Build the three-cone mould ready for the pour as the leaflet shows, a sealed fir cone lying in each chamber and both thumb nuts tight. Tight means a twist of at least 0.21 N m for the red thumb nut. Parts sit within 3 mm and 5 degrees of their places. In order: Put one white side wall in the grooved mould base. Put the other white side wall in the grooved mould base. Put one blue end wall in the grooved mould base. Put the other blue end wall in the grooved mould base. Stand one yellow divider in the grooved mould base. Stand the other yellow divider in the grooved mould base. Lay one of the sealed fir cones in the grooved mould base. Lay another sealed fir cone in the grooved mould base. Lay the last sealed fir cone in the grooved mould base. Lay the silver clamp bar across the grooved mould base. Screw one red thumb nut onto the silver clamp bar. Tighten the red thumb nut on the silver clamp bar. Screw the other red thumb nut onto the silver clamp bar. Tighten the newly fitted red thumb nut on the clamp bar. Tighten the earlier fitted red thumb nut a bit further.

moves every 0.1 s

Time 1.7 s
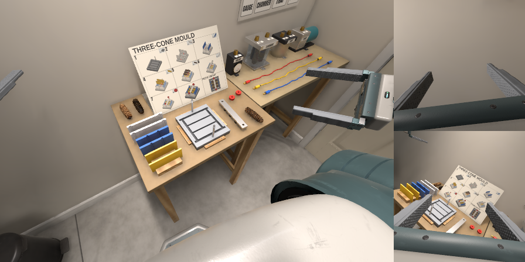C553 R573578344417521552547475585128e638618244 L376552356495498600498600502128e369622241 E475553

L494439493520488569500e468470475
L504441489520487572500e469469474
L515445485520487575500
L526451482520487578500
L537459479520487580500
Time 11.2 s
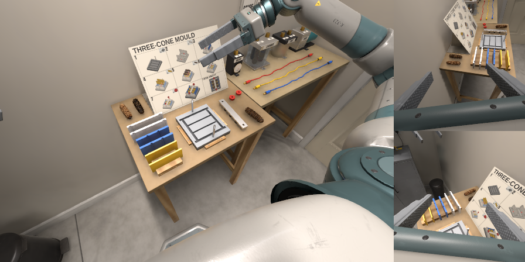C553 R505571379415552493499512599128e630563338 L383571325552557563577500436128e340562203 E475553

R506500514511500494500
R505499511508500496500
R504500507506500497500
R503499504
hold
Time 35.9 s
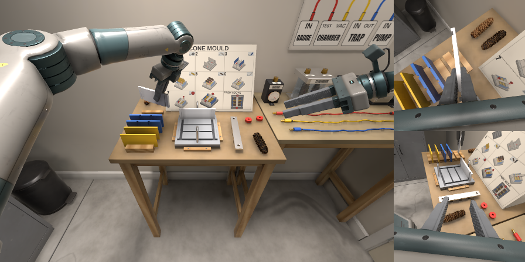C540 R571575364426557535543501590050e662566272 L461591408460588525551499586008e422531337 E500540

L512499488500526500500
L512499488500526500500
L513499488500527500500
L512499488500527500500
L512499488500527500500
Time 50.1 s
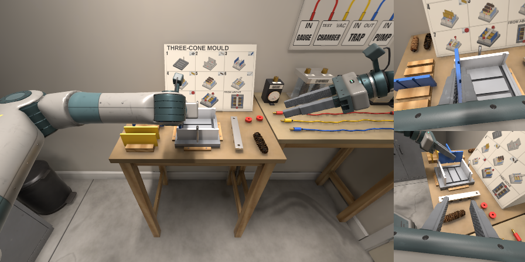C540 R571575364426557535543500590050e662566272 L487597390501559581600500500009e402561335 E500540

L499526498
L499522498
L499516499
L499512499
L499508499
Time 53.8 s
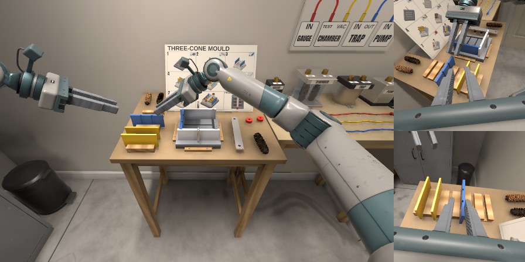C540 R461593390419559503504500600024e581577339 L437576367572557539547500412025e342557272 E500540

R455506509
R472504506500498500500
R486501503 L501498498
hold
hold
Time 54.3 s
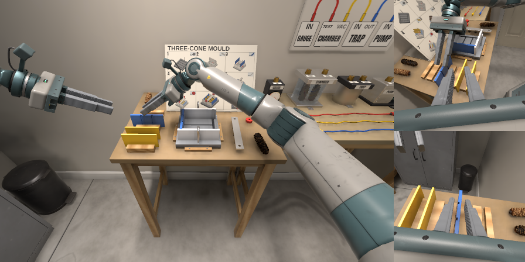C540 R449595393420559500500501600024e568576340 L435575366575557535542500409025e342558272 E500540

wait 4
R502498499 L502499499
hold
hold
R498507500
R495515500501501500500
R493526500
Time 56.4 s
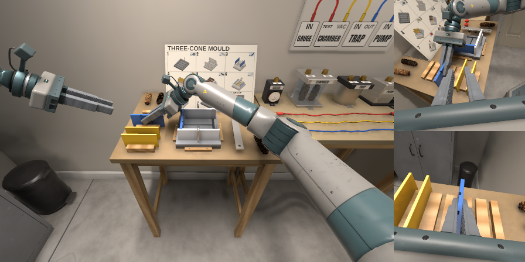C540 R447609394420559501501500600009e566583339 L435575366575557535542500409025e342558272 E500540

hold
R501485499
R502471499500501500500
R506452499500504500500
R513443499500508500500
R523452498500514500500
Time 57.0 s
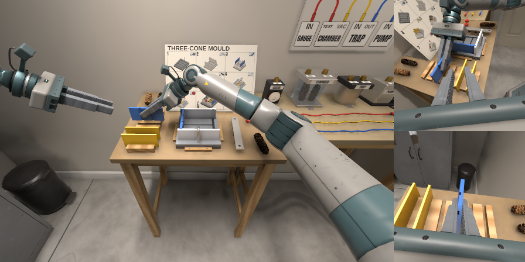C540 R448598394420560504504500600009e568577340 L435575366575557535542500409025e342558272 E500540

R532467499500520500500
R538482498500524501500
R542491498500526501500
R543495497500526501500
R544497497500526501500
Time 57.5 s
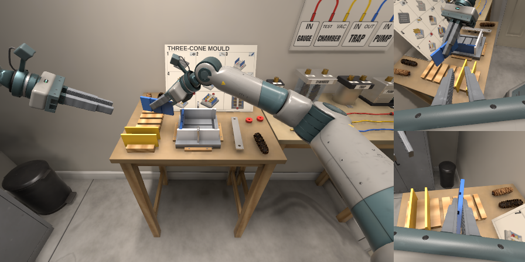C540 R461590394424559527534500594009e586571339 L435575366575557535542500409025e342558272 E500540

R544497497500527501500
R544498498500527500500
R545497498500527500500
R545497498500527500500
R546497498500528500500
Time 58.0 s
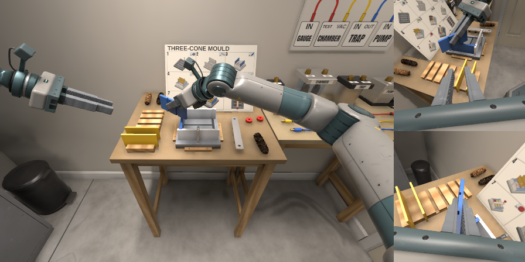C540 R478589393438559552564500577009e599570335 L435575366575557535542500409025e342558272 E500540

R546498497500528500500
R547498497500528500500
R547498496500528500500
R547498496500528500500e503499499
R548498495500528500500e501496500 Le500497503
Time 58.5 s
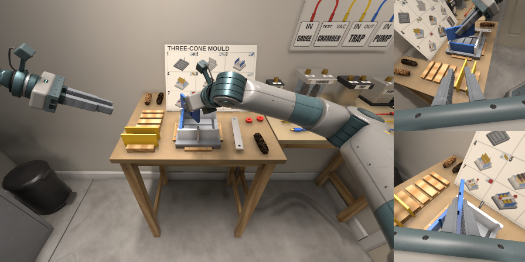C540 R495589392460559570587500549009e603571333 L435575366575557535542500409025e342558272 E500540

R548498495500528500500
R548498494500527500500
R547499494500527500500
R545499494500526499500
R539499494500523499500e494492503
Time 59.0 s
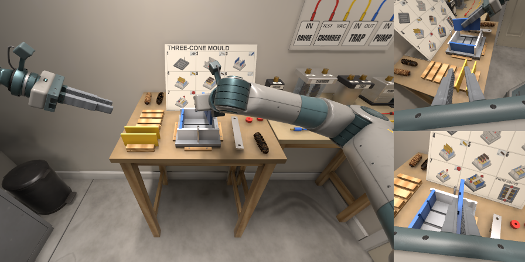C540 R512588391486559580599501516009e604570333 L435575366575557535542500409025e342556272 E500540

R531499495499518499500e497489502
R521499496499512499500e498490502 Le500501504
Re499495501
hold
R502499499500501500500
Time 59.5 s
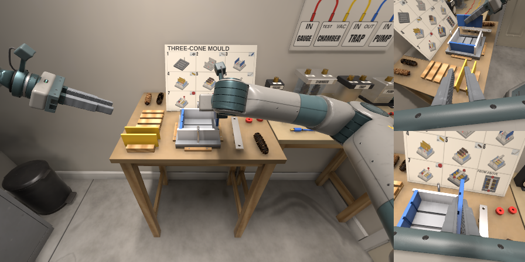C540 R520589390500559581600500500009e603568334 L435575366575557535542500409025e342557272 E500540

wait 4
R501500499
hold
hold
R499502500e498496501
R497504501e500495501
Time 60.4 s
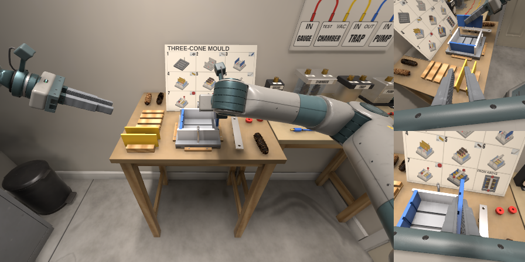C540 R520589390500559581600500500009e603568334 L435575366575557535542500409025e342557272 E500540

R497506501e500491501
R498507500e502493500
R500509499e501496500
R501512499
R501518499
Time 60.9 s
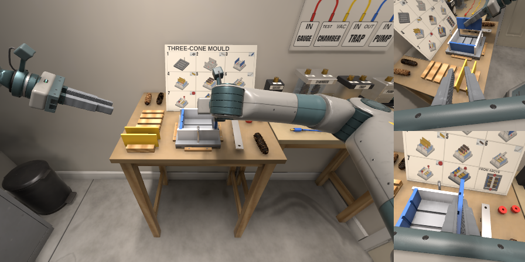C540 R519592390500559581600500500009e603565334 L435575366575557535542500409025e342557272 E500540

R501523499
R501527499
R501528499
R501526499
R501522499
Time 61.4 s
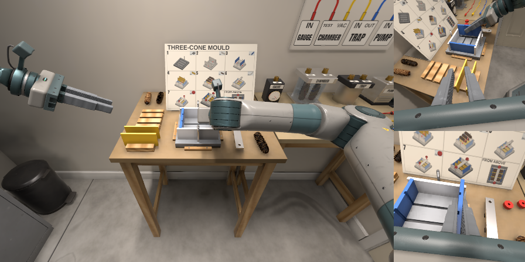C540 R519601390500559581600500500009e603571333 L435574366575557535542500409025e342557272 E500540

R501516499
R501513498
hold
hold
R500501499
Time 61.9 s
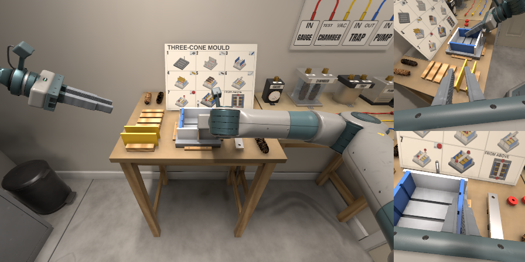C540 R519606390500559581600500500009e604574333 L435574366575557535542500409025e342557272 E500540

hold
hold
R500501499500500500515
hold
hold
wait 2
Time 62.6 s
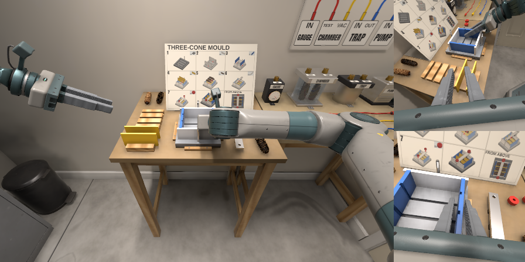C540 R519606390500559581600500500024e603574333 L435574366575557535542500409025e342557272 E500540

hold
hold
R501486499 L506504501500504501496
R501472499e499481503 L512510503500507501500
R501453499e501469504 L521519506500513501500
R503441499500498500500 L526525508500516501500
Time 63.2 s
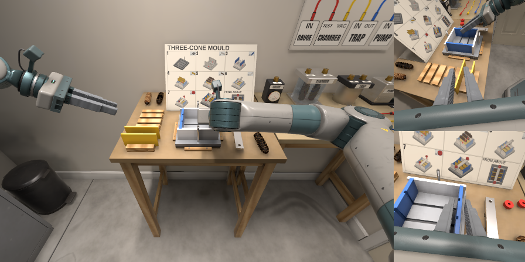C540 R519599390500559581600500500024e603571333 L438578367577557529535500406021e343558276 E500540

R510437495500494500500 L530530510500519501500
R520441492500488500500 L532532511500521501500
R530455487500482501500 L533532511500521501500
R537471485500478501500 L531530510500520501500
R541484482501475501500e579498448 L526525508500516501500
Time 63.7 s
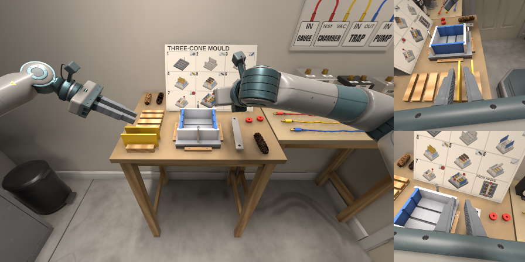C540 R528581387485559579598500518024e617560327 L450591372581558507509500400021e352564292 E500540

R542490481501474501500e577500441 L520519506500513501500
R542493480501473501500 L513512503
R542493479501473501500
R542494479500473501500
R543493479500473501500
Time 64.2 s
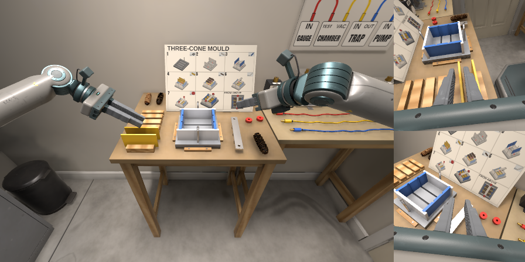C540 R543579380459559570586500551024e645560304 L454595373581559500500500400021e357567300 E500540

R543492479501473501500
R544493479501474501500
R544493479501474501500
R543492479501474501500
R542492479501474501500
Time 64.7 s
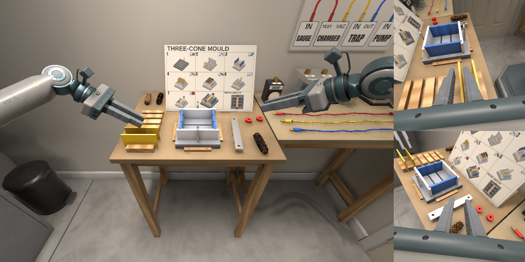C540 R560577372438559552564500577024e659560281 L454595373581559500500500400021e357567300 E500540

R540492479501475501500
R534493481501478501500
R527493484501482501500
R516496489501488501500
hold
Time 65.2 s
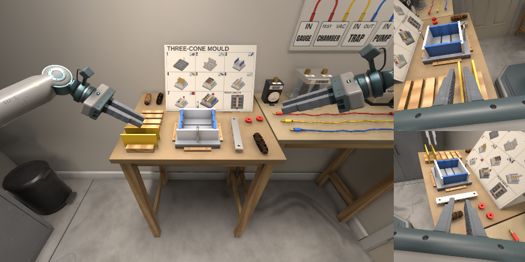C540 R571575366426557536544500590024e663561272 L454595373581559500500500400021e357567300 E500540

R503499496500497500500
hold
hold
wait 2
R499499499
R498499499 L499499499
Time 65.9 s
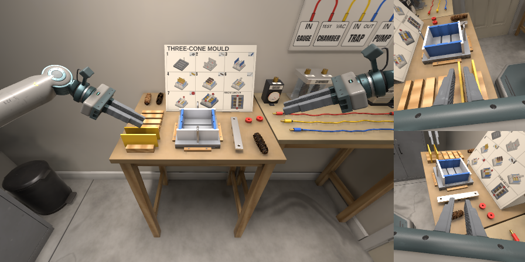C540 R572575366426557535542500591024e663561272 L454595373581559500500500400021e357567300 E500540

L498499499
R498499500
hold
hold
hold
hold
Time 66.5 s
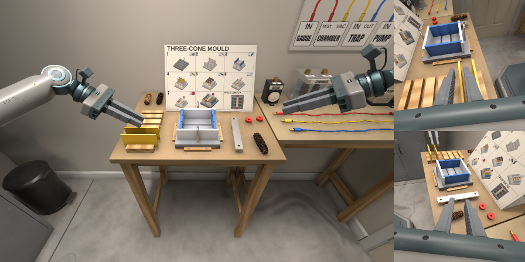C540 R571575366426557535542500591024e663561272 L453595373581559500500500400021e357567300 E500540

L503507499
L507516499
L509526498
L508531499
L505530498
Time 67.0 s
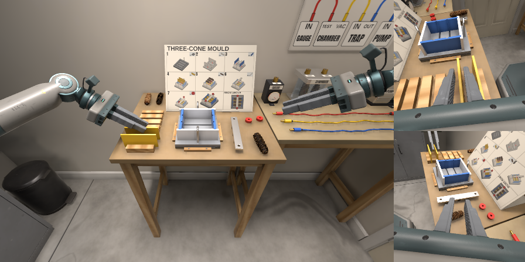C540 R571575366426557535542500591024e663561272 L455603373581559500500500400021e357569300 E500540

L502527499
L501518499
hold
L500503499
L500500499500500500479
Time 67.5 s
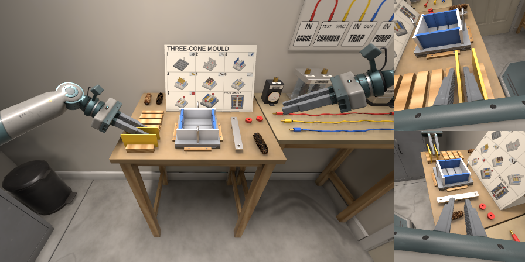C540 R571575366426557535542500591024e663561272 L456609373581559500500500400021e358573300 E500540

hold
hold
hold
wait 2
L500487499
L501473499
